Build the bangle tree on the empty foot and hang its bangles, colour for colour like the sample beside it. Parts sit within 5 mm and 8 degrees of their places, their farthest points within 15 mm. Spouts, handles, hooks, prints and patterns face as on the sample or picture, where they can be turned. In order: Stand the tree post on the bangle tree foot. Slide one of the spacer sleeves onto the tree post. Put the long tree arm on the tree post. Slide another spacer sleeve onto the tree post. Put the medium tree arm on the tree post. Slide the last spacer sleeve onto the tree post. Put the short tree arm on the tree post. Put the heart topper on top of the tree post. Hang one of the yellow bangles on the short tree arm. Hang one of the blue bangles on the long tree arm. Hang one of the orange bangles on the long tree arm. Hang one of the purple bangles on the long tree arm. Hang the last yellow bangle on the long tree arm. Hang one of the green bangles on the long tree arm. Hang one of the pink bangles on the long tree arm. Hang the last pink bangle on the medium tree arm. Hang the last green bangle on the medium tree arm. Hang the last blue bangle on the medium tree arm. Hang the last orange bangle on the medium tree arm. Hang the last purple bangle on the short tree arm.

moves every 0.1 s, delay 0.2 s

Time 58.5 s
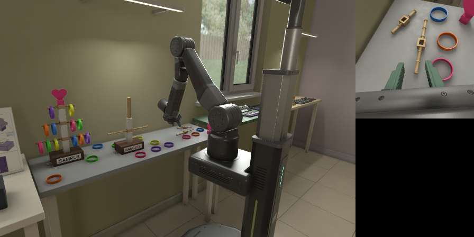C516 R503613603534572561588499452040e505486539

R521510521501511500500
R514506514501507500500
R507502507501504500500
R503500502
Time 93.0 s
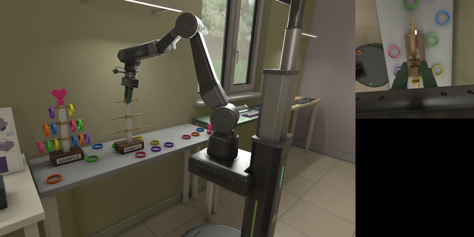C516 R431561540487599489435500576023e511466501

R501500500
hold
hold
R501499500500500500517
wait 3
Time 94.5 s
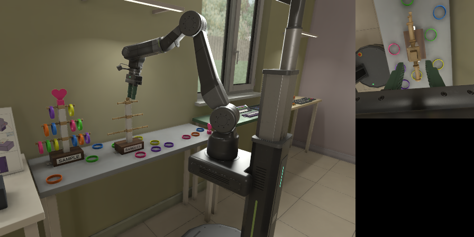C516 R437556545485598490442500581040e517464501

R545516527500520500500
R544517526501520500500
R544518525501520500500
R544519525501519501500
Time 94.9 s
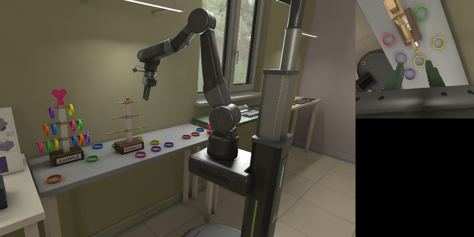C516 R455560557482598494468500595040e526461502

R544519525501519501500
R544519525500520500500
R544519524500520500500
R544520524501520500500
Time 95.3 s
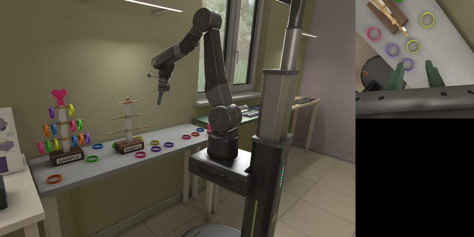C516 R474568569480598501496499600040e531460505

R545520524501520500500
R545519524501520500500
R544519524501520501500
R544519524501520501500
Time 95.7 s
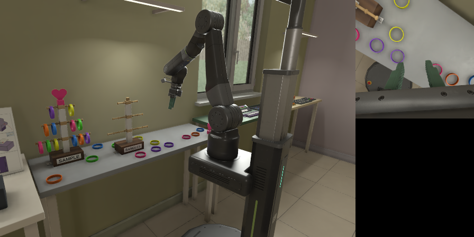C516 R493577579480598507526499597040e534461510

R545520524501520500500
R545519524501520500500
R544519523500520500500
R544519523501520500500
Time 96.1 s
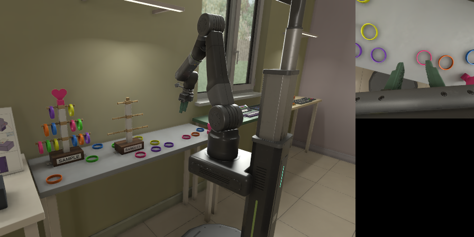C516 R511586590482597513553498585040e537463518

R545520523501519500500
R545520523501519501500
R545519523501520501500
R545519523501520500500
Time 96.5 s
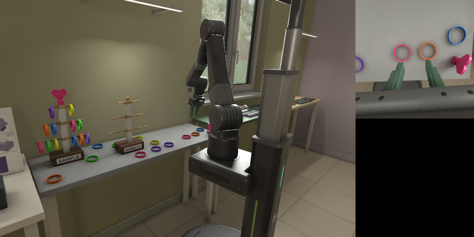C516 R530594601486597518575499566040e541467529

R544519522501520500500
R539517519501518500500
R533514516501515500500
R524510511501510500500
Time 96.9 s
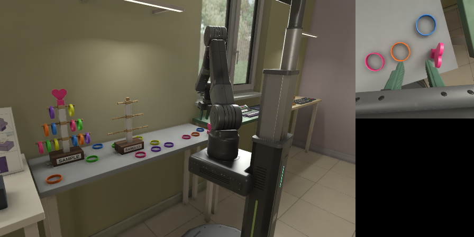C516 R549603611490597522591500541040e547473541

R515506507501506500500
R507502502500503500500
R502500500
hold
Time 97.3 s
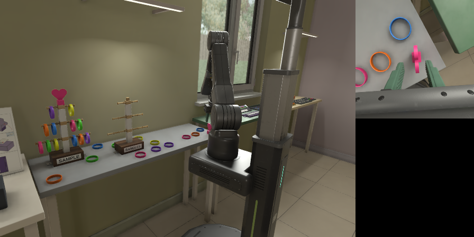C516 R560608617494597525597500526040e551477548

hold
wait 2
R499499498
R498499498
hold
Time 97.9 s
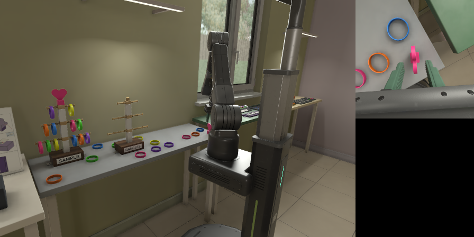C516 R561608617494597524597500525040e551477548

hold
hold
R500506500501500500500
R500514501
R499523502
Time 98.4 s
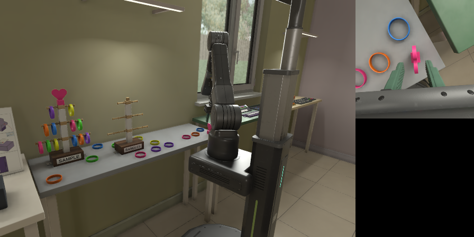C516 R560608617494597525597500525040e551477548

R499527503501500500500
R499526503
R500521502
R500514501
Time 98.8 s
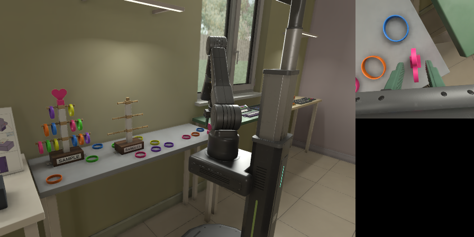C516 R560618618494597525597500525040e551482554

R500509501
hold
hold
hold
